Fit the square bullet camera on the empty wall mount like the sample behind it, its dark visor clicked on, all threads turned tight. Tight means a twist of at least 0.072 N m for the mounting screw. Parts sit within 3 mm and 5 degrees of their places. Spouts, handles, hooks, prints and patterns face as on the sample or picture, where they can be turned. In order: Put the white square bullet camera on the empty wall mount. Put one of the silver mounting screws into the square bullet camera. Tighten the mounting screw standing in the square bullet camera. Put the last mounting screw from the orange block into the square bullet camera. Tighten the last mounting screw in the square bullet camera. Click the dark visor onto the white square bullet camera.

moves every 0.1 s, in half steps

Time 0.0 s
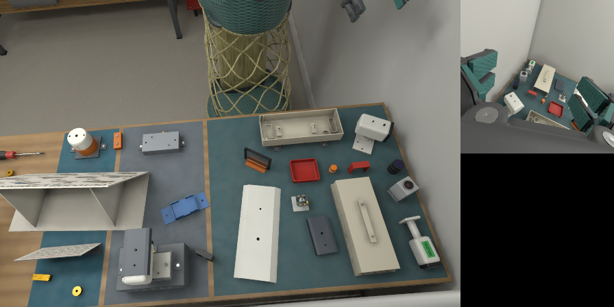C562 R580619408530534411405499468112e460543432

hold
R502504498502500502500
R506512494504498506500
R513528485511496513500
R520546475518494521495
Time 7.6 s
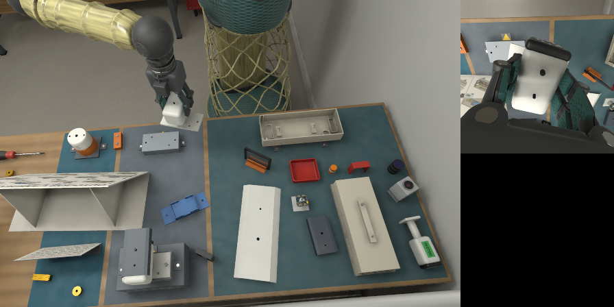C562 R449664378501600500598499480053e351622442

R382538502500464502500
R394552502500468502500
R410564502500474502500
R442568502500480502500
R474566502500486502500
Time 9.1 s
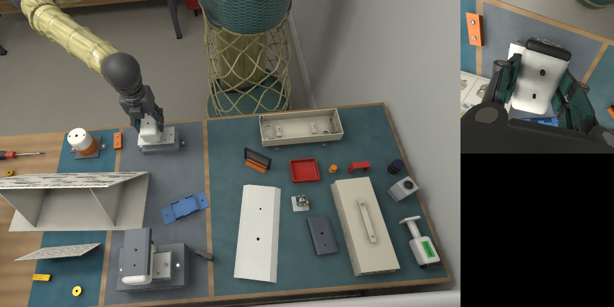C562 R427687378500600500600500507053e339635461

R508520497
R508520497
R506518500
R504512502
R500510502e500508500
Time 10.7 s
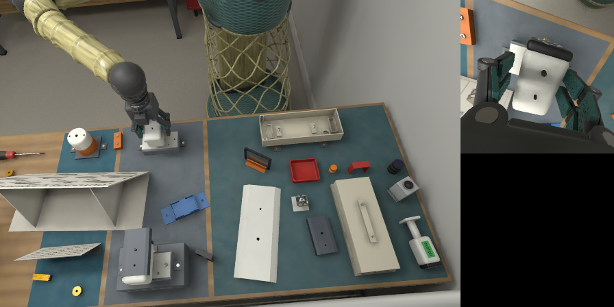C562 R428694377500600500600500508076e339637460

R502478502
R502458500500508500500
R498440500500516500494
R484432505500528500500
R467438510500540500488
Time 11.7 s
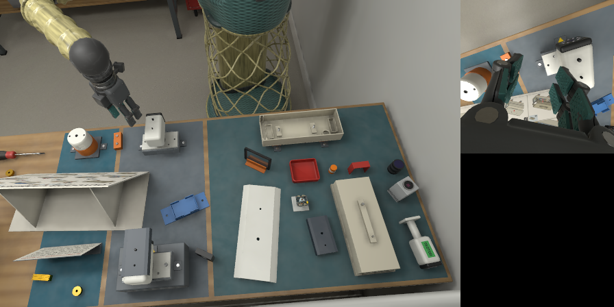C562 R408680382501600500584499445050e333642476

R431538521500562502500
R437550518500558502500
R445562516500550502500
R465566511500538500500
R484562505500526500500
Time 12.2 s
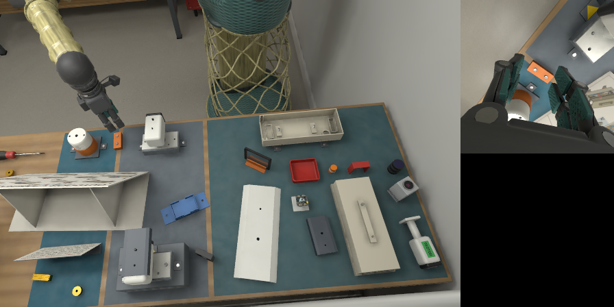C562 R392693386500600500550500413051e329649489

R498544502500514502500
R504528502
R504510502
hold
hold
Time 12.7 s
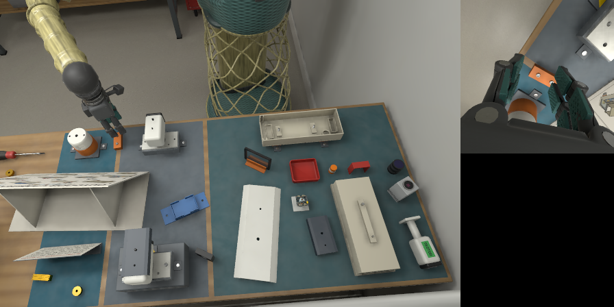C562 R391702387500600500542500409051e329649490

hold
hold
hold
R502500502
R502500500
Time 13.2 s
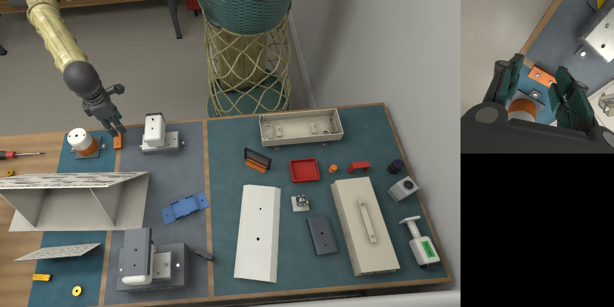C562 R392702387500600500542500409051e329649490

hold
R500500500
hold
hold
R504506500500500500490
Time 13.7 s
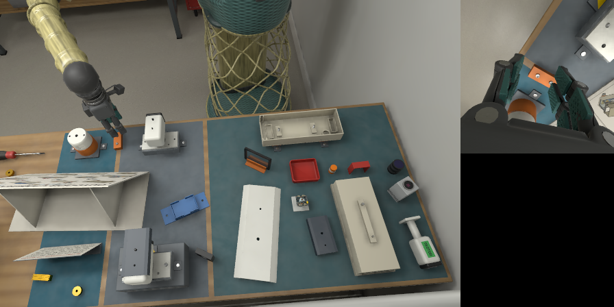C562 R391702387500600500542500409051e329649490

R506518498500500500471
R508530495
R508536495498498500488
R506532498
R504524502
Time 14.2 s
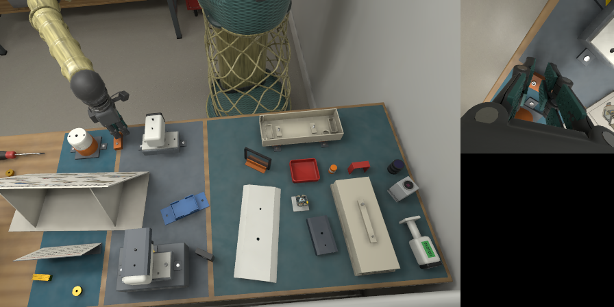C562 R393710386500600500543500410018e329649489

R502514500
R500508500
hold
hold
R500502500502500500482
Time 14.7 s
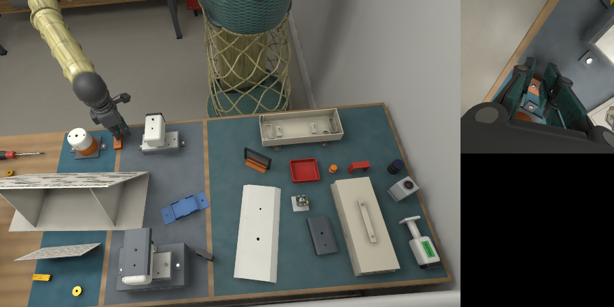C562 R393712386500600499543499410018e329649489

R502502500
R502502502
hold
R500500502500500500500
hold
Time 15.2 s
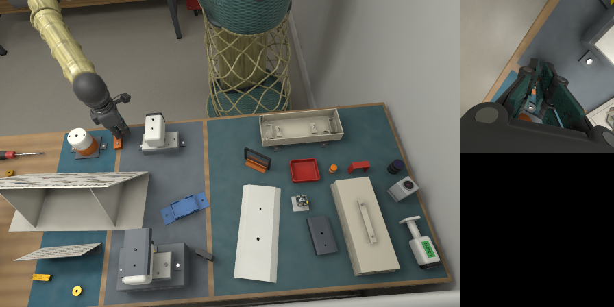C562 R393712386500600500543500410007e329649488

hold
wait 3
R502492500
R502482500
R504460496498502500500e498490500
R505442486496506502500
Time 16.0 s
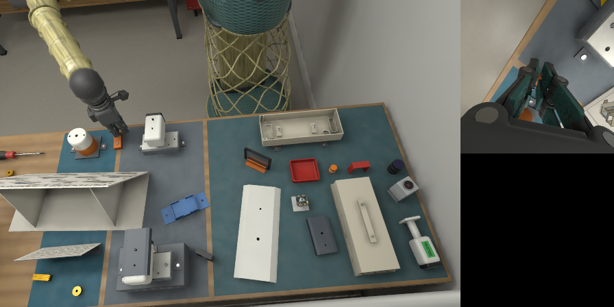C562 R393708385500600499542499409007e329648489

R515430459494508502500
R527424430492510503500
R540424413492512503500
R552426410492512501500
R562428413494512500500
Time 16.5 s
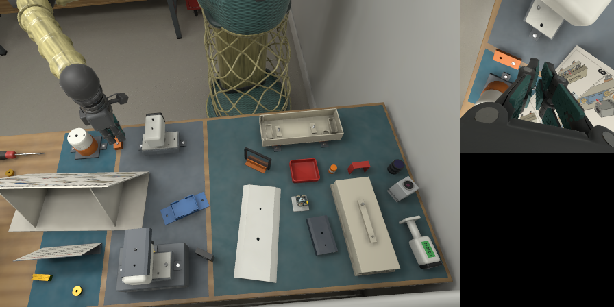C562 R401688367499600493533494406007e334640471

R572432419494512500500
R588436434496512500500
R601442451498514500500
R613454476500514498500
R620472501502512498500
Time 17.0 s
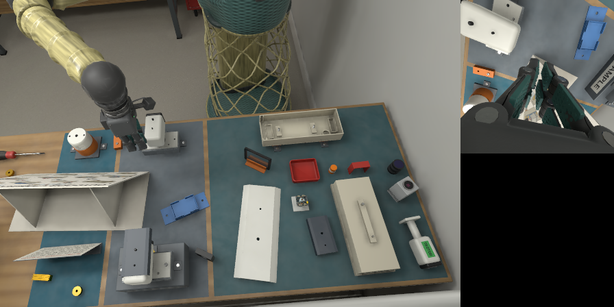C562 R425672352498600492521493403007e347627447

R614502528506512496500e535486451
R603532545508512495500e527498462
R580566548508512495500e516512475
R557586544508510497500e509520483
R532590530506506498500e505520490
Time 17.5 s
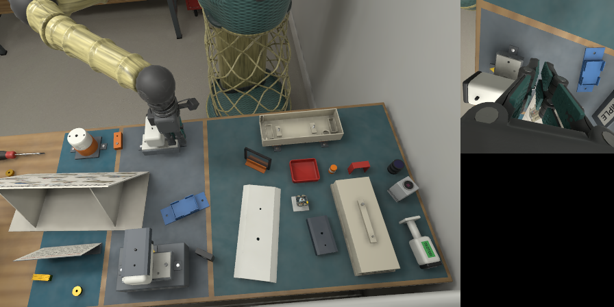C562 R450686363499600499510499401007e354626437

R511580513504504498500
R500556504
R498534502
R500512502
hold
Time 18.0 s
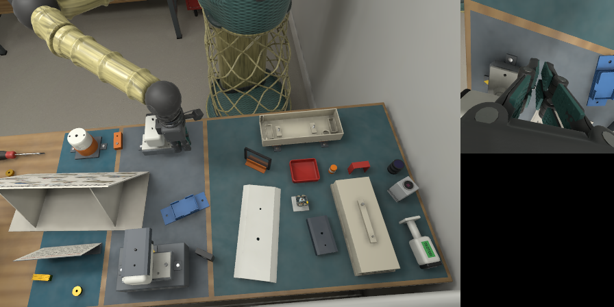C562 R451697363500600500509500400007e355629436

R502498500
hold
R500500502
R499502508
R495502514
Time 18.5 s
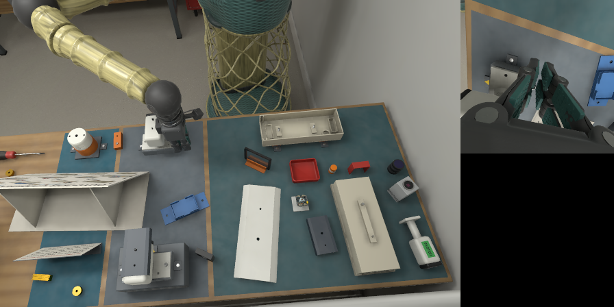C562 R451697364500600500509500400007e354629436

R490506529
R487512541
R482516551
R480518552
R487522537
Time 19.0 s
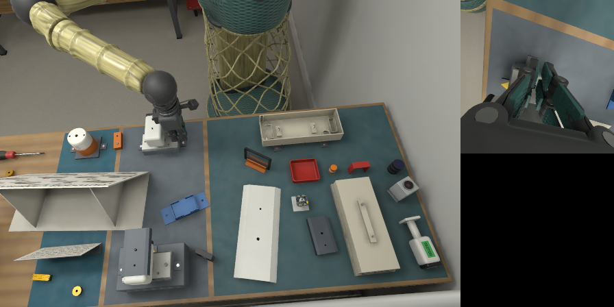C562 R446701376500600499509499400007e348632444

R495524520
R498518506
R500510502
hold
hold
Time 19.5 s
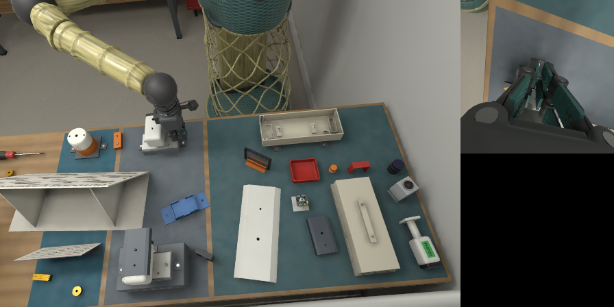C562 R446705377500600500509500400007e347633446

R502500500
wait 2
R502502500
R502504500
R500504500
R500504502500500500510
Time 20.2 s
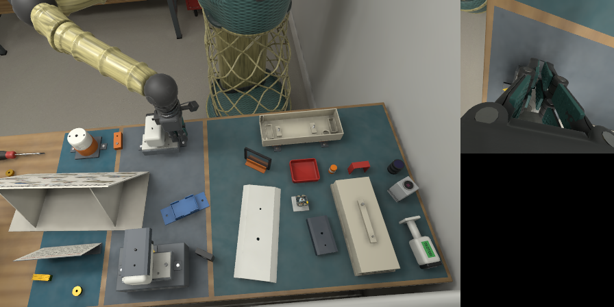C562 R446705377500600500509500400007e347634446

R500502502500500500507
hold
hold
hold
R502500500
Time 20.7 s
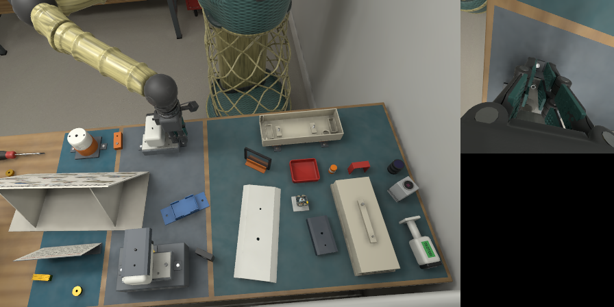C562 R445706377500600500509500400015e347634446

R500502500
R500504500
R500504502
R502504502
R502504502
hold
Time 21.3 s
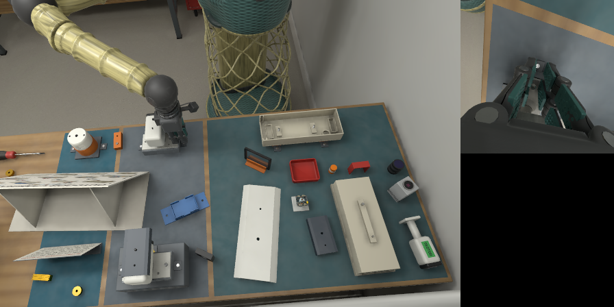C562 R445707377500600500509500400015e347634446

hold
R506500506500500500496
R509498509
R492498507
R472498502
R473498494
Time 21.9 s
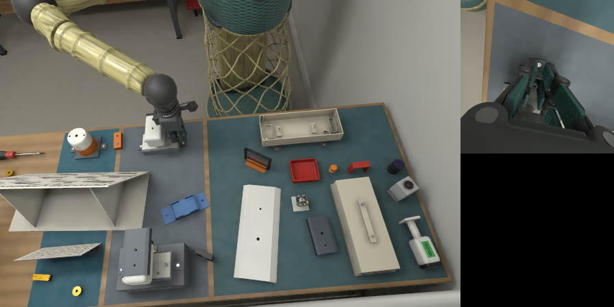C562 R444707378500600499509499400011e346634448

R493498488
R520498493
R536498497
R528498504
R511498509
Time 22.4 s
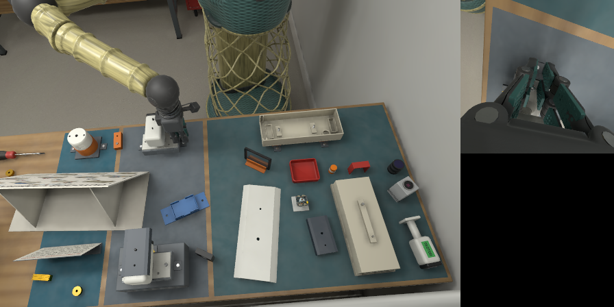C562 R447707377500600500509500400011e348633445

R482498507
R466498502
R474498496
R493498490e504506496
R520498493e515502479
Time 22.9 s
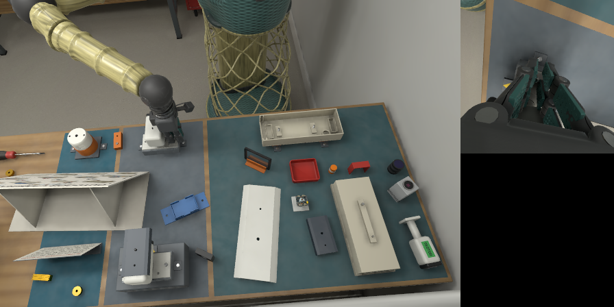C562 R442706377500600500509500400011e346635448

R536500497
R528500504
R511500509
R484498507
R466498502
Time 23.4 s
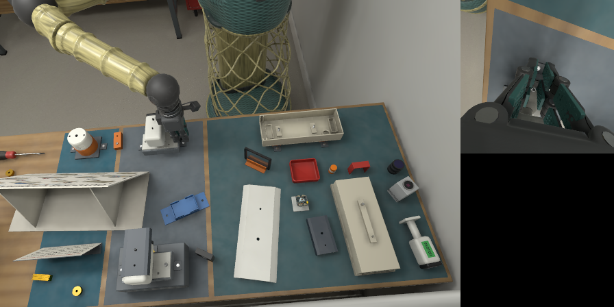C562 R446707378500600500509499400011e347634446

R474500496
R493500490
R519500491
R536500497
R528500504
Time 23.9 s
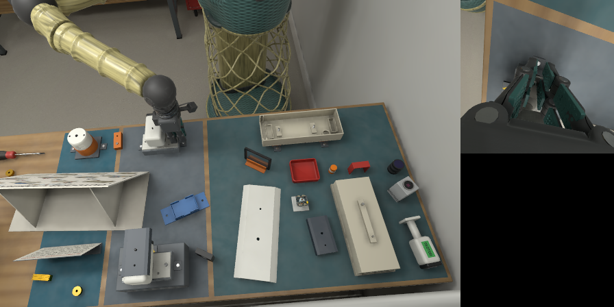C562 R445706377500600500508500400012e347634445

R511500509
R483500509
R466500502
R473500494
R493500490
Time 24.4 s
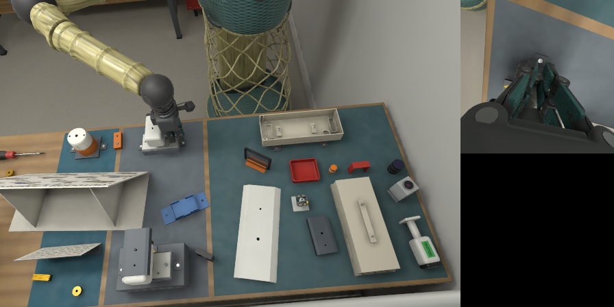C562 R442707377500600499509499400011e345635448

R520500493
R536500497
R530500504
R511500509
R482500507
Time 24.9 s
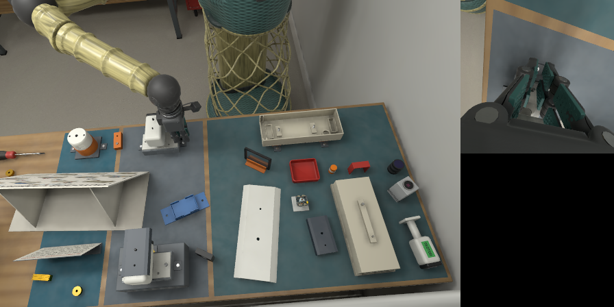C562 R447707378500600500509500400011e348633445

R466498502
R473500494
R493500490
R520498493
R536498497
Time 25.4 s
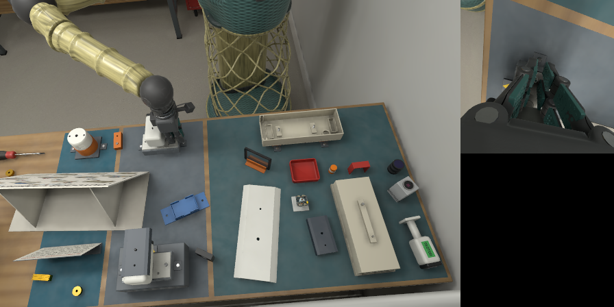C562 R443707377500600500509500400012e346634447

R530500504
R511500509
R482498507
R466498502
R473500494e491510515
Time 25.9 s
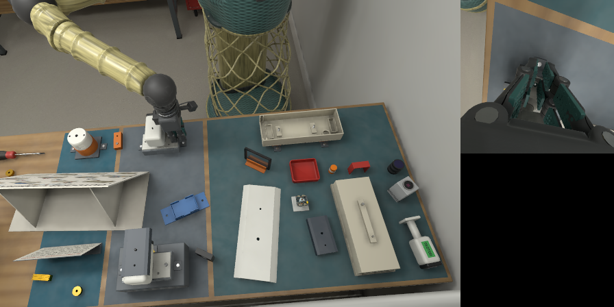C562 R443707378500600499509499400011e346634448

R493500490e504506496
R520498493e515500479
R536498497
R528500504
R511498509
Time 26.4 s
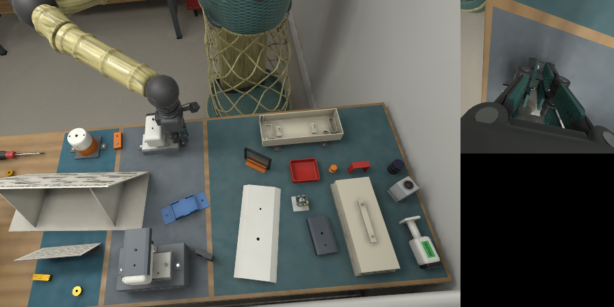C562 R446707377500600500508500400011e348634445

R485498509
R468498502
R475500494
R493500490
R520500493
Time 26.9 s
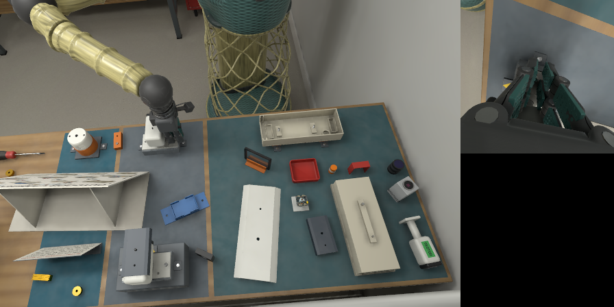C562 R442706377501600499509499400011e346635448

R536500497
R528500504
R509498509
R482498507
R468500502
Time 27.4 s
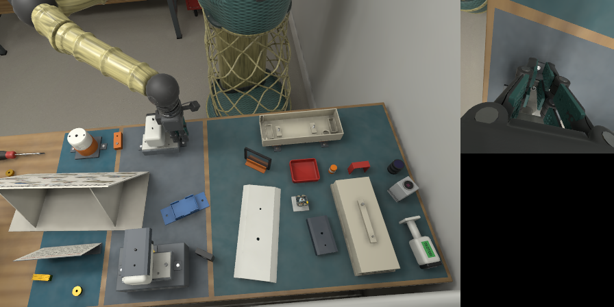C562 R445706378500600500509499400011e347634446

R476500496
R493500490
R520500493
R536500497500500500503
R526498500
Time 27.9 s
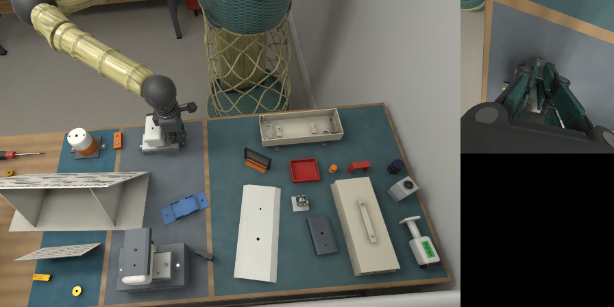C562 R445707377500600500508500400012e347634446

R508498503
R496498504
R494498502
hold
hold
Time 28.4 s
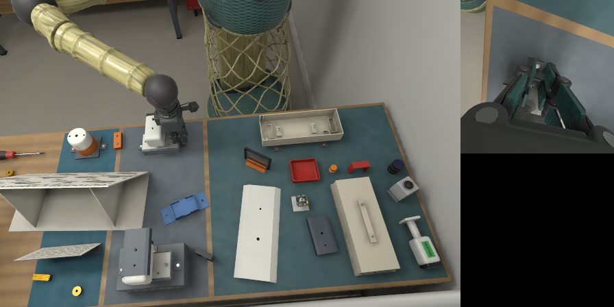C562 R446707377501600500509500400014e347634446

hold
hold
R506500506500500502497
R507500508
R488500505
R470500500
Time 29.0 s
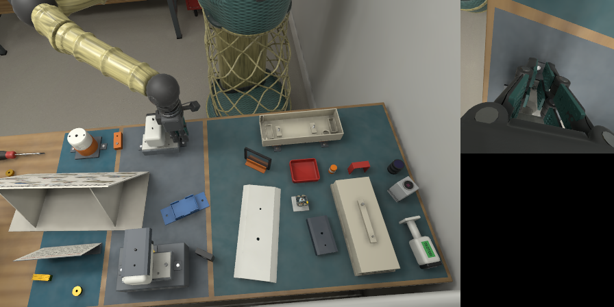C562 R446707378500600500509500400012e347634446

R473498494
R493498490
R520500493
R536500499
R528498506
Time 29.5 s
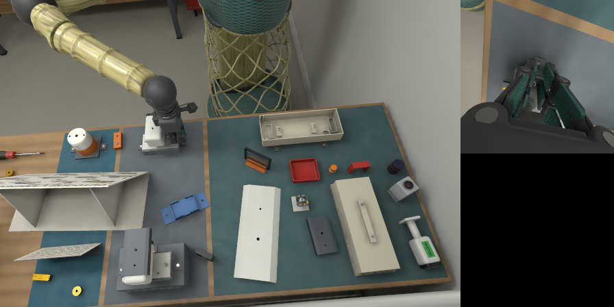C562 R445707377499600500509500400012e348633445

R511498511
R483500509
R466500500
R473500494
R493500490
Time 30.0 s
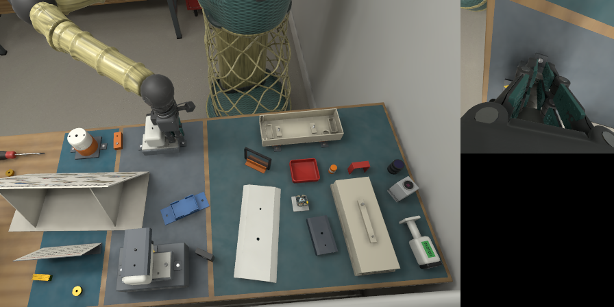C562 R443707377500600500509500400011e346634448

R520498493e513500481
R536498499e518500473
R528498506
R511500511
R483500509
